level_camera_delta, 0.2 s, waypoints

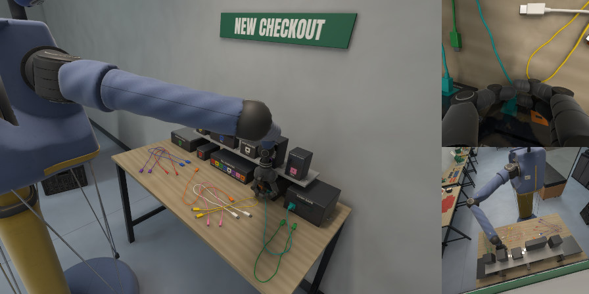R 271 751 959, 10 99 -5, -82 11 56, 0, tips 0 -10 158, 15 4 159, -15 13 161. Base. Camera 787, 3 45 89, 100 -6 0

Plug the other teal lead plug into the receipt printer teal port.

R508498508500501500500t500518487i500484490m500481489 B500500501
